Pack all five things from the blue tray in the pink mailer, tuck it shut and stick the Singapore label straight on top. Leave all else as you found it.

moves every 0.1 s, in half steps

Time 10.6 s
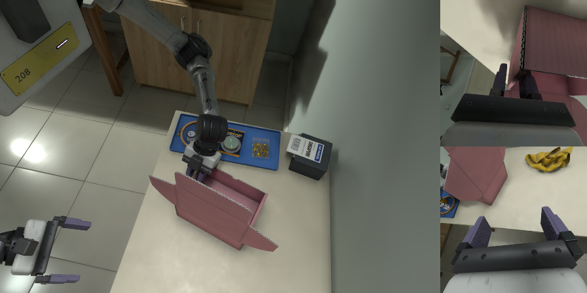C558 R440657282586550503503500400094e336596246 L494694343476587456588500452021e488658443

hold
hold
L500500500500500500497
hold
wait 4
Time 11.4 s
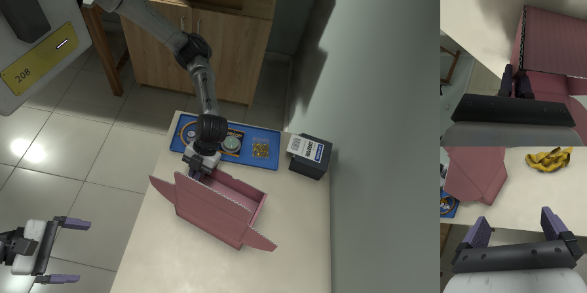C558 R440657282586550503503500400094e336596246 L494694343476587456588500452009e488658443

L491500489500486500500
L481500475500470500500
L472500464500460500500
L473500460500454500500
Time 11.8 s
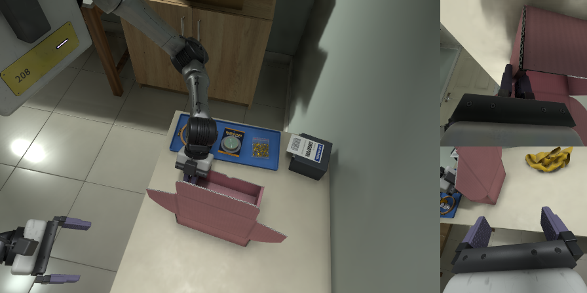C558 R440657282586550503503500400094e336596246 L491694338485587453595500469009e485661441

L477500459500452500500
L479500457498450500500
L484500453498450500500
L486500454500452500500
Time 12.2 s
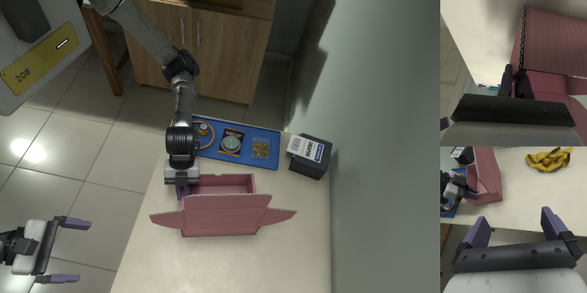C558 R440657282586550503503500400094e336596246 L486694328505587450599500510009e478667433

L492500453500452500500
L496500453498452500500
L502500456498452500500
L504500456500452500500
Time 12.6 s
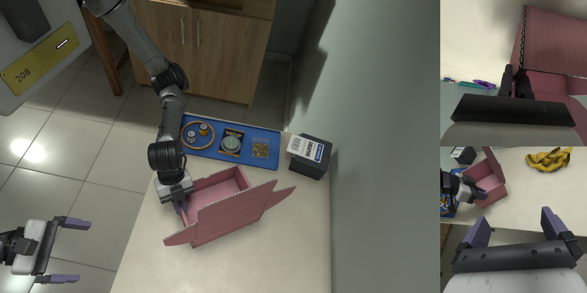C558 R440657282586550503503500400094e336596246 L486694318522587455590500545009e470670420

L508500457500450500500
L510500457500452500500
L515500462500452500500
L519500464500452500500
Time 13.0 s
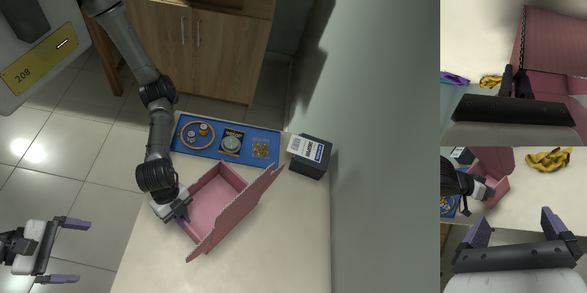C558 R440657282586550503503500400094e336596246 L489694309537587466568500573009e463670406

L523500467500452500500
L524500469500452500500
L522500475500460500500
L516500482500470500500
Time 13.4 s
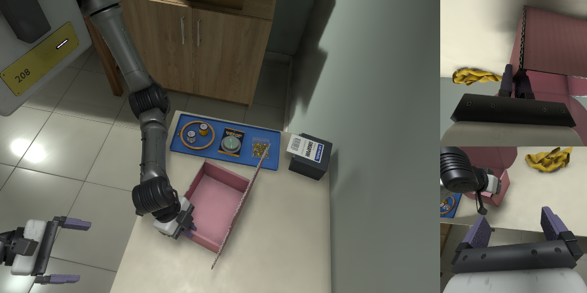C558 R440657282586550503503500400094e336596246 L493694304545587478544500590009e458666393

L509500493500484500500
L502500498500494500500
hold
L500500500
hold
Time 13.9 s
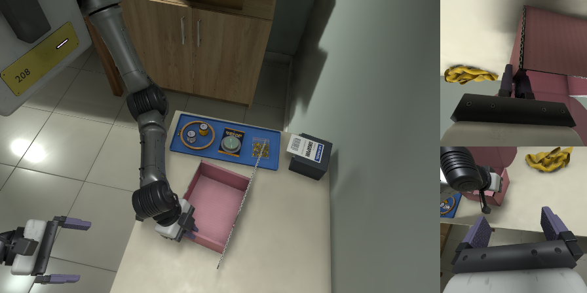C558 R440657282586550503503500400094e336596246 L494694303546587482537500593009e457664391

hold
R500500500500500500460 L500500500498500500531
R500500500500500500460
R500500500500500500460
hold
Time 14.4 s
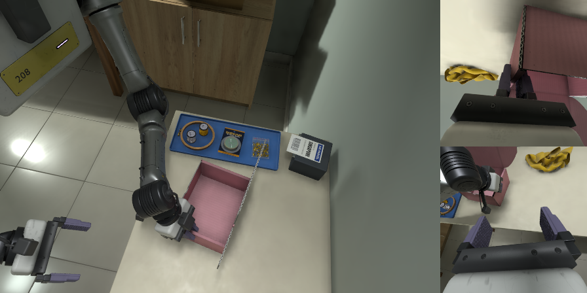C558 R440657282586550503503500400091e336596246 L494694303546587481537500593013e457665391

R500500500500500500460
R500500500500500500460
R500500500500500500460
R500500500500500500466
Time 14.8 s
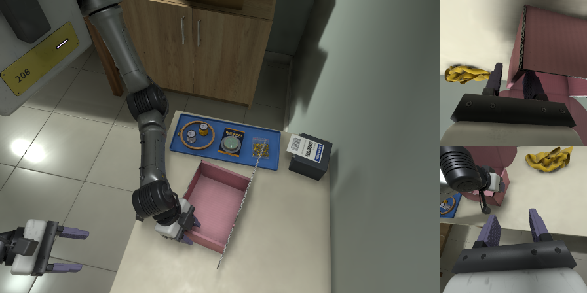C558 R440657282586550503503500400055e336596246 L494694303546587481537501593040e457665391

hold
hold
hold
hold
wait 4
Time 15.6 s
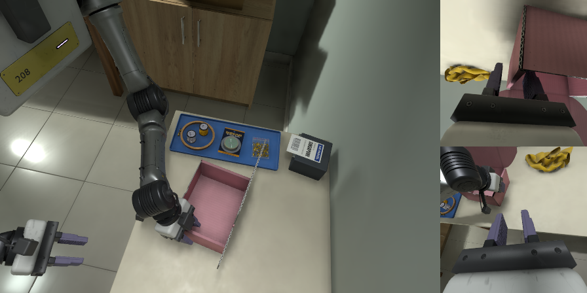C558 R440657282586550503503500400030e336596246 L494694303546587481537501593040e457665391

L500484500502502498500
L500454502
R510498499506504503500 L498434518509518495500
R527494497519512511500 L494434544522546487500e547500543
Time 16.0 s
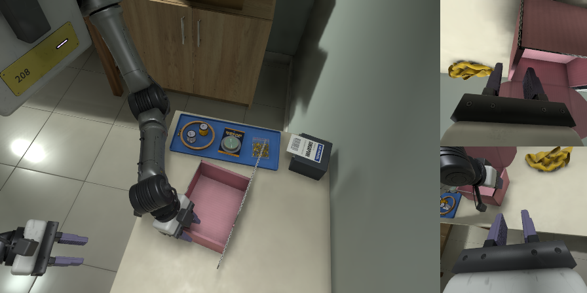C558 R440657282586551503502502400030e336597246 L494686304547586481542497591040e459664391

R543490498530518516500 L494448564531562480500e563500561
R551488499536520519500 L495460566533564480500
R553486499538522521500 L494466560531562482500
R559484498543524524500 L492470563533564480500
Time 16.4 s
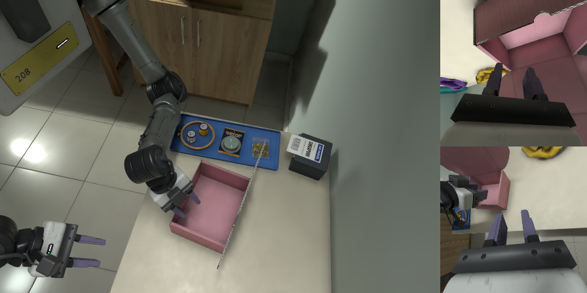C558 R450654282579561504486525404030e341612246 L492676317550584478575472560040e472664404

R564484500547526526500 L492476574537570477500
R568484501549528527500 L496486578540572475500
R566484501547530528500 L498494578540572473500
R567482499542534530500 L495506580542572473500
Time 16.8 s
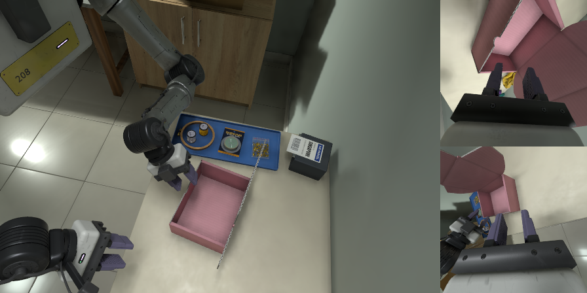C558 R464651281567573513460550423030e357627247 L491672332553581474585447507040e484659421

R567482499538536533500 L497514582542572471500e559456588
R567482499536538533500 L499518585540572471500
R567484497534540533500 L499518585540572471500
R565488496532540534500 L495520584542570471500
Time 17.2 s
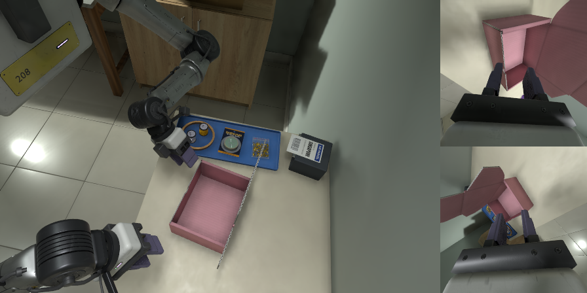C558 R479647281553583518430554453030e380635250 L490675350555578469560438449040e495650439

R567492497532540534500 L495520582542568471500
R567496497530542536500e598492521 L499520583542566469500
R567502497526544536500e594480521 L499520583543566465500
R567508497523544537500e591480526 L497520582543566465500
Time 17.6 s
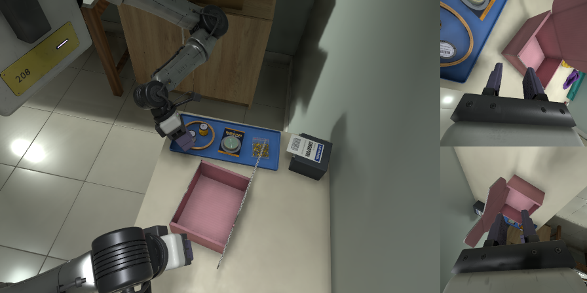C558 R493646280536590524408539489030e401634254 L489680368557575465511452413040e501639456

R567512497521544537500 L495518582543564465500
R567516497519544537500 L497518582543564465500
R563516498517542537500 L498518578541562467500
R551514499514536530500 L497516566536552472500
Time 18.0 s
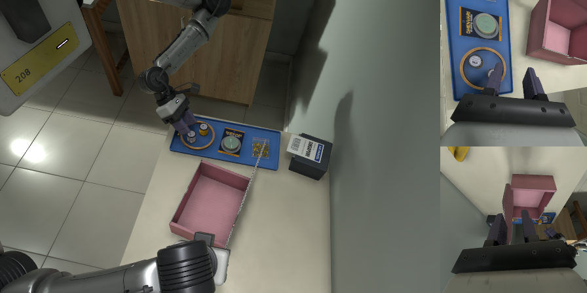C558 R507649280518594529404511524030e421630263 L488684385558571461459484410040e502628470

R536510499509526521500 L498512548527538479500e499466536
R519506496505514511500 L497506524514522488500
hold
hold
